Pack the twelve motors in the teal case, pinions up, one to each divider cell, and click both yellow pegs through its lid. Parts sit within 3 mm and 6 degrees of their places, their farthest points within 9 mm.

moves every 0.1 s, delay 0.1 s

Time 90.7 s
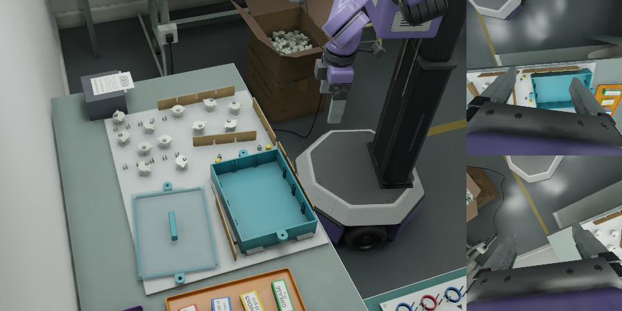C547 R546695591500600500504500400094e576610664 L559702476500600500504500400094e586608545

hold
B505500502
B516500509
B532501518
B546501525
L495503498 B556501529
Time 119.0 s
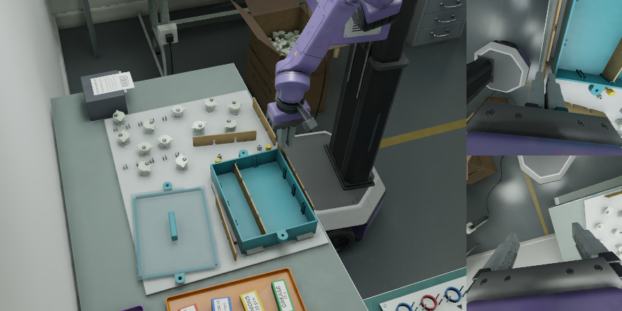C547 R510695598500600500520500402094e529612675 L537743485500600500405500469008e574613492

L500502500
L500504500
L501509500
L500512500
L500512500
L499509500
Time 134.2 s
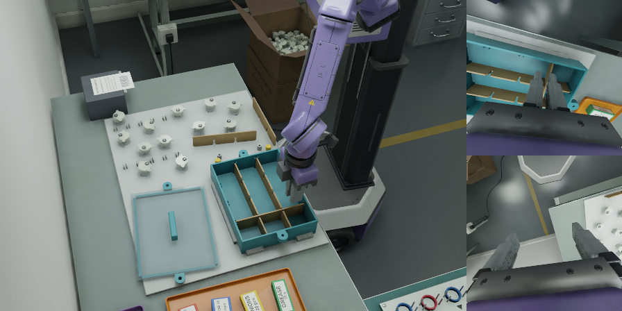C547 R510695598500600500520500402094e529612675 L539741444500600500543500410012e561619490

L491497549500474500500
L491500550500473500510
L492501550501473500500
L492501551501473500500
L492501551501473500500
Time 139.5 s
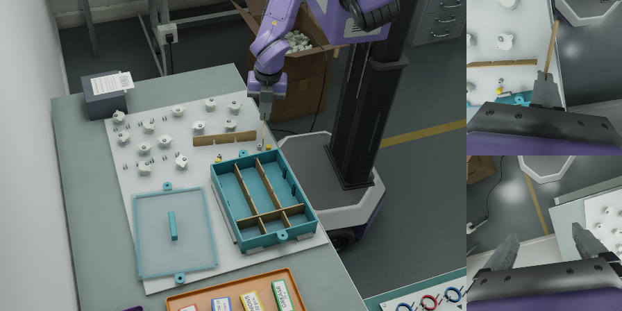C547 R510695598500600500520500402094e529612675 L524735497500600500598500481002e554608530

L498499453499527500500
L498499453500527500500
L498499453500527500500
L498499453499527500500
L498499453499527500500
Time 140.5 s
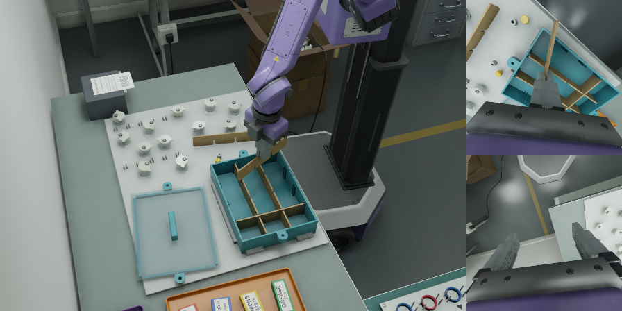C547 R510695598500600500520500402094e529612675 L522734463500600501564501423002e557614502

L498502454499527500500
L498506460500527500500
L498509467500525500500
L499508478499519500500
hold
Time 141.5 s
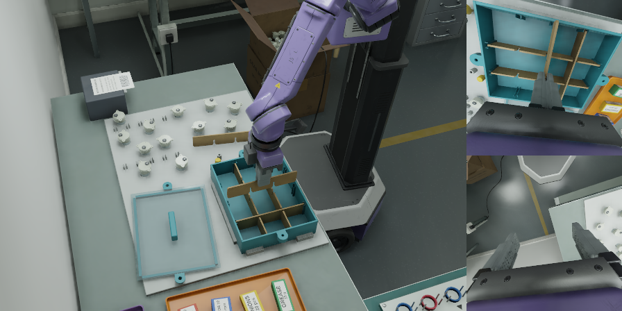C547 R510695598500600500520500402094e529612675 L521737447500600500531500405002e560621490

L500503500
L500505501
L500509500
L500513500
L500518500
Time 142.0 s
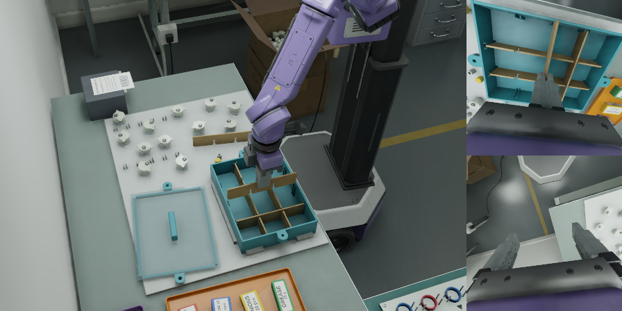C547 R510695598500600500520500402094e529612675 L521739447500600500531500405002e559622489

L500522500
L500523500
L500523500
L500520500
L500517500
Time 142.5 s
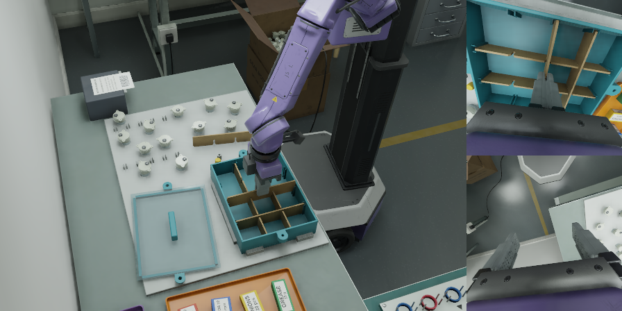C547 R510695598500600500520500402094e529612675 L521747447500600499531499405002e556626486

L500512500501500500500
L500508500
hold
L500502500500500500510
hold
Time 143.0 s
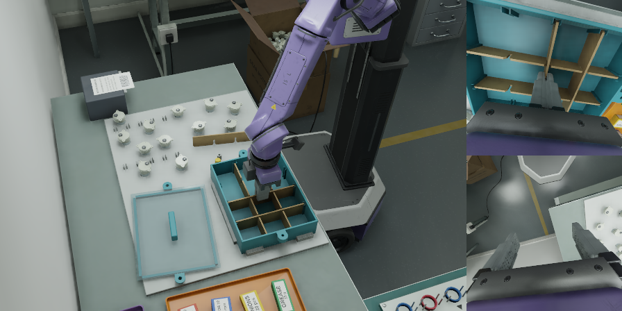C547 R510695598500600500520500402094e529612675 L521750447500600500531500405004e555628485

hold
hold
L500498501
L500489501
L499480503
L493475516500501500500
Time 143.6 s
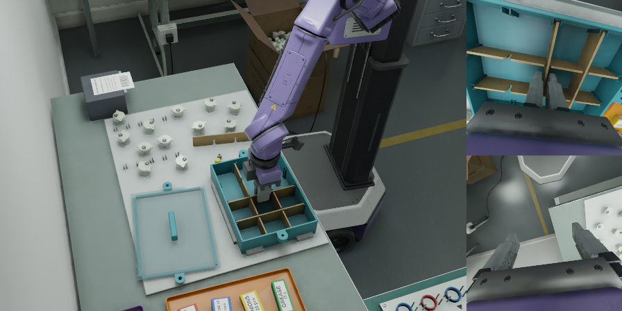C547 R510695598500600500520500402094e529612675 L521749447500600500531500405012e556627486

L486476533500503500500
L479482550500504500500
L474490561500505500500
L471496566500505500500
L470499568500505500510
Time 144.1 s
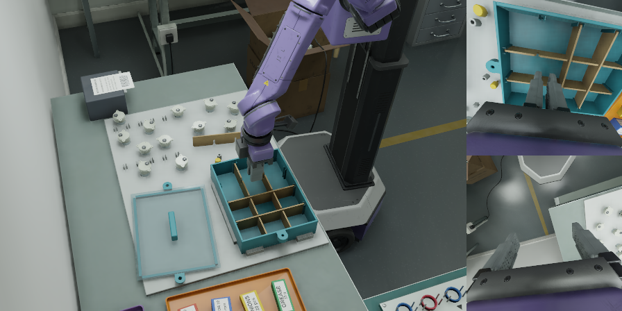C547 R510695598500600500520500402094e529612675 L515742462500600500527500404012e553620497

L471500569501506500500
L471501569501506500500
L472502568501506500500
L473504564501505500500
L478508552501505500500
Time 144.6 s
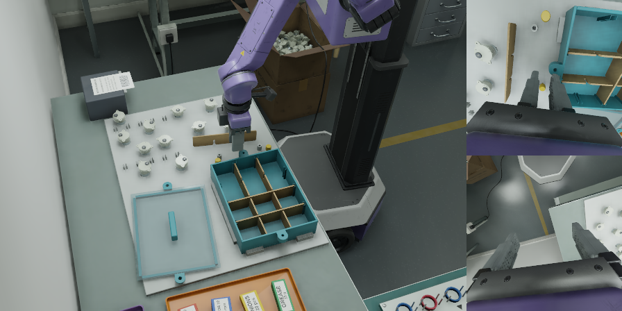C547 R510695598500600500520500402094e529612675 L504742487500600500520500402022e545618511

L484511538500505500500
L490510522
hold
L498503504
hold
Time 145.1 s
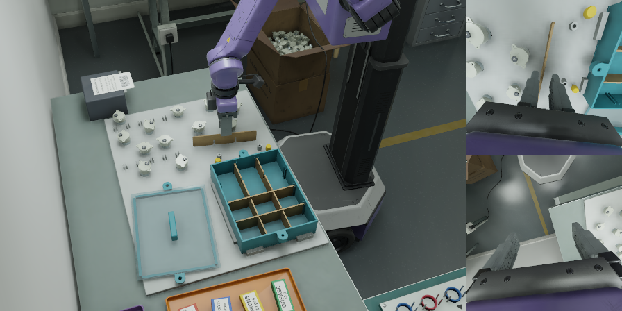C547 R510695598500600500520500402094e529612675 L499745500500600500515500401022e541620516

L500500501
hold
L500501500
L500505500
L500511500
L500515500
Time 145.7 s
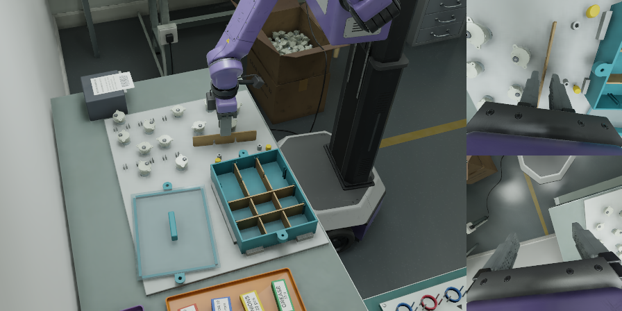C547 R510695598500600500520500402094e529612675 L498746500500600500515500401022e541621516

L500516500
L500513500
hold
L501504500
hold
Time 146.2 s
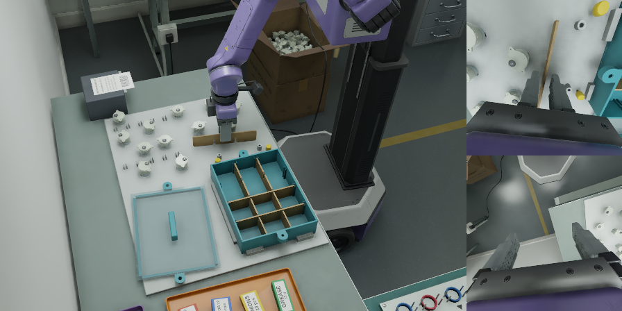C547 R510695598500600500520500402094e529612675 L498751500500600500515500401022e538623515

L500501500
L500501500501500500478
hold
hold
hold
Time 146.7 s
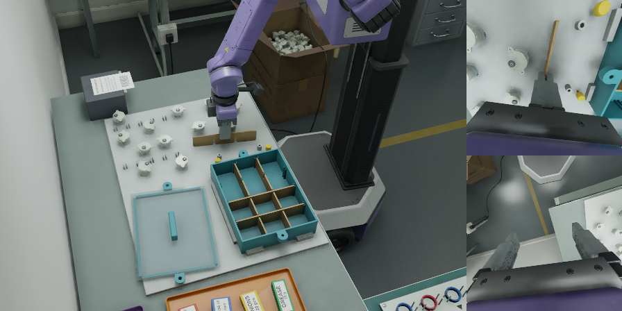C547 R510695598500600500520500402094e529612675 L498751500500600501515501401002e538624514

L500499500
L500494500
L500487500
L500479500
L501472499
L506465489500498500500
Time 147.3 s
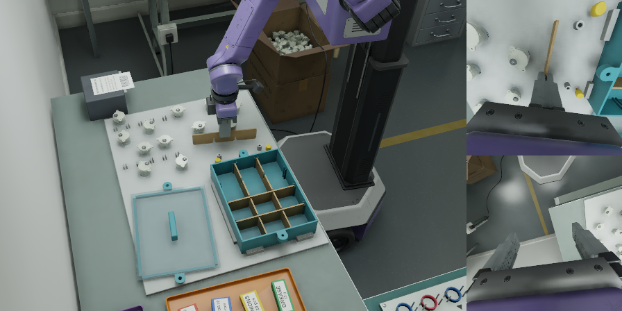C547 R510695598500600500520500402094e529612675 L498747500500600501515501401002e541620515

L511461477500497500500
L519467460500495500500
L525478448500494500500
L530488439500493500500
L531495435500494499500
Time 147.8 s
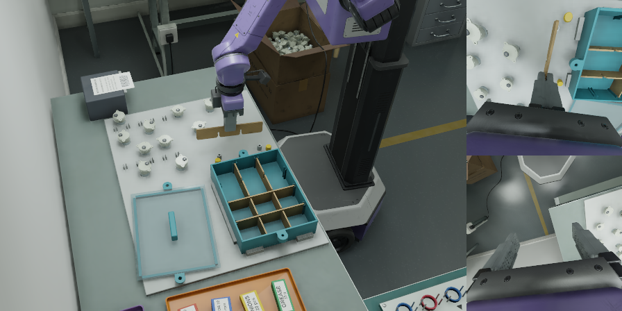C547 R510695598500600500520500402094e529612675 L504736488499600501520501402002e551614509

L531498435499494499500
L530501439499494499500
L525505450499494500500
L519508463499494500500
L512508477
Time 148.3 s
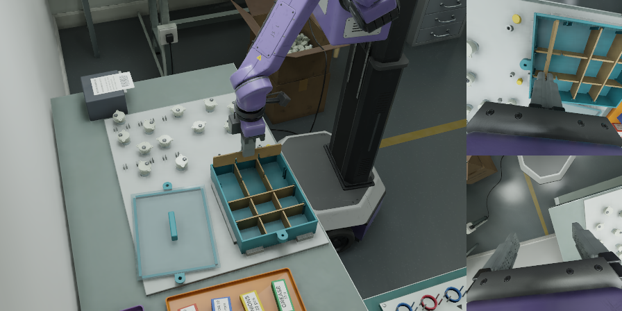C547 R510695598500600500520500402094e529612675 L514735465500600501528501404002e557616498

hold
hold
L500501499500499500500
hold
hold
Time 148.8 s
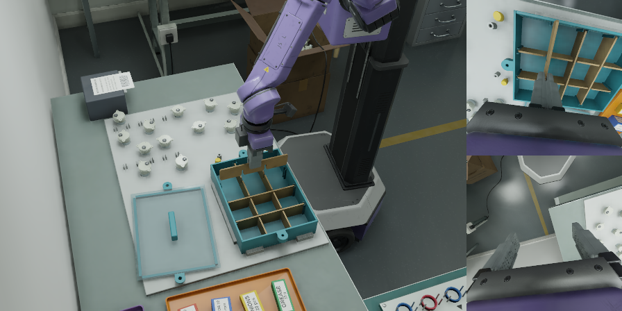C547 R510695598500600500520500402094e529612675 L516737461500600500531500405002e557617496

L500502500
L499505501
L499509501
L499514501
L500519500
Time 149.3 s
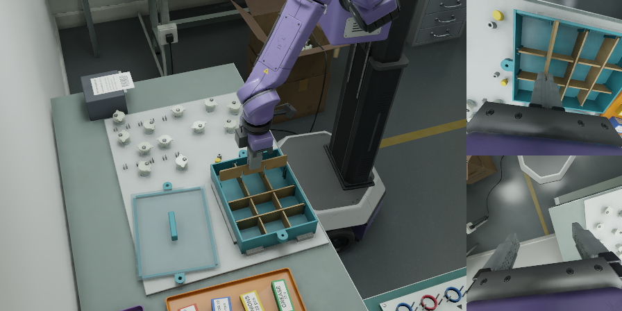C547 R510695598500600500520500402094e529612675 L516739461500600500531500405002e556619495

L500522500
L500523500
L500522500
L500520500
L500517500
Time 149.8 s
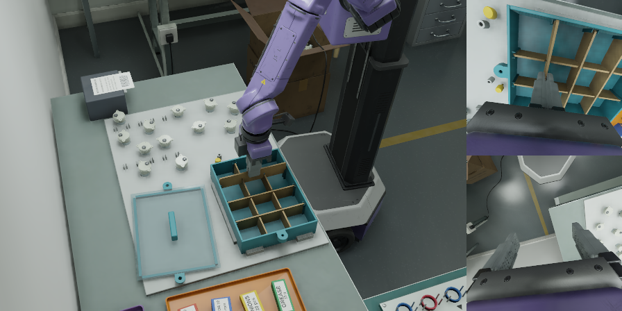C547 R510695598500600500520500402094e529612675 L516746461500600500531500405002e552623493

L501512500
L500508500
hold
L500503500500500500510
hold
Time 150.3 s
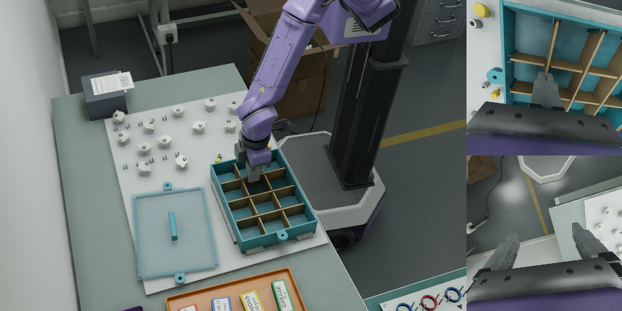C547 R510695598500600500520500402094e529612675 L516750461500600500531500405003e551625492

hold
L500499500
L501497500
L501489500
L499481501500498500500
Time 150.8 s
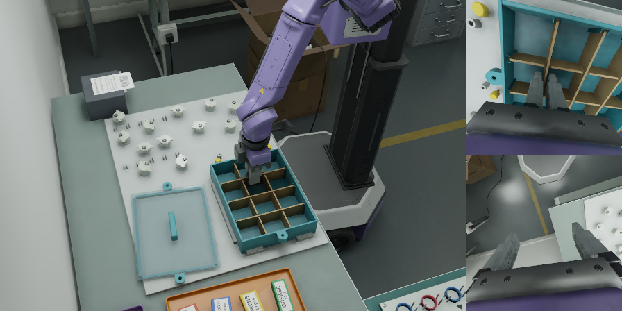C547 R510695598500600500520500402094e529612675 L516750461500600500531500405012e551625492

L493476503500492500500
L485478506500484500500
L478483509500477500500
L473490510500474500500
L470495511500472500500
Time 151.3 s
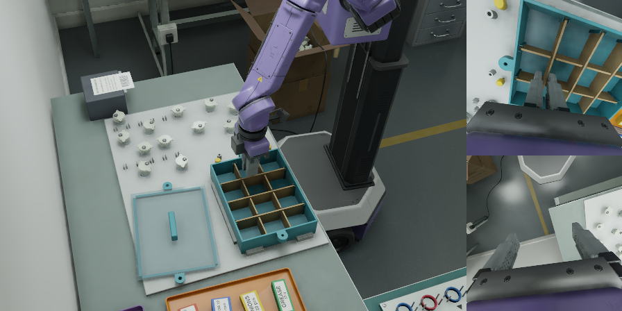C547 R510695598500600500520500402094e529612675 L512743463500600500546500411012e550621498

L469497512500472500509
L468499512500472500500
L468499513500472500500
L468500512500472500500
L469500512500472500500
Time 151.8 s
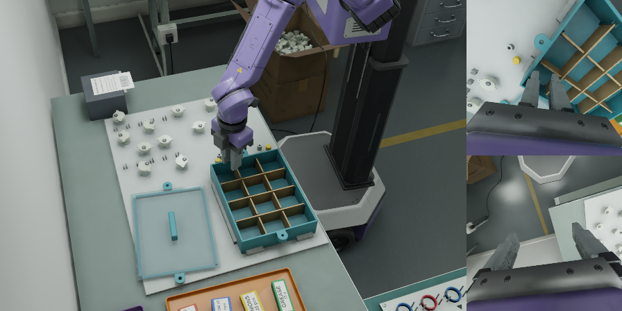C547 R510695598500600500520500402094e529612675 L500742467500600500575500434021e541624505

L468500512500472501500
L468500512500472501500
L468500512500472501500
L469500512500473500500
L469501512500473500500
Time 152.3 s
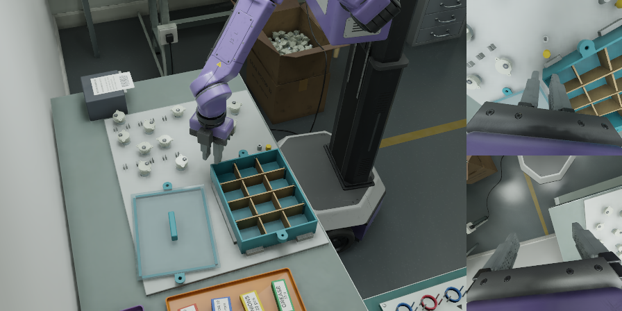C547 R510695598500600500520500402094e529612675 L489742472500600500594500466021e534629512

L469502512500472500500
L469504512500472500500
L470507512500472501500
L474511510500472501500
L479515508500473501500
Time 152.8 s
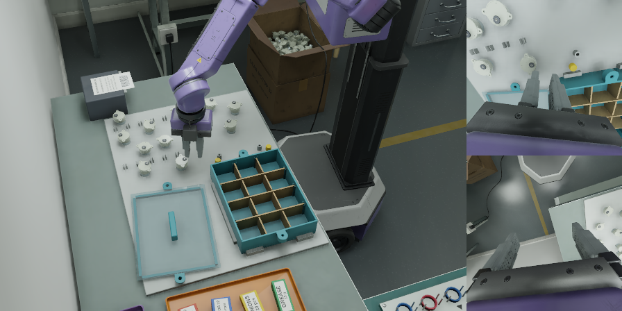C547 R510695598500600500520500402094e529612675 L477743476500600500600500501021e528636518

L487513505500480500500
hold
hold
hold
hold
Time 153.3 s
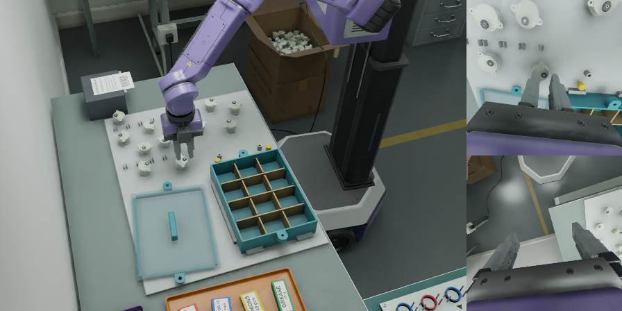C547 R510695598500600500520500402094e529612675 L473747478500600500598500522021e525641519

hold
L500506500
L499512500
L500514500
L500511500
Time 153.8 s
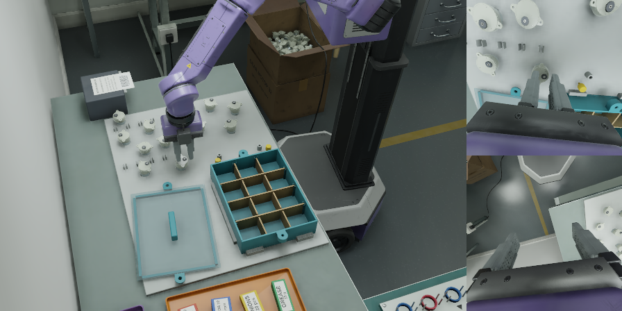C547 R510695598500600500520500402094e529612675 L472750478500600500597500522021e525642518

hold
hold
hold
L500500500500500501479
hold
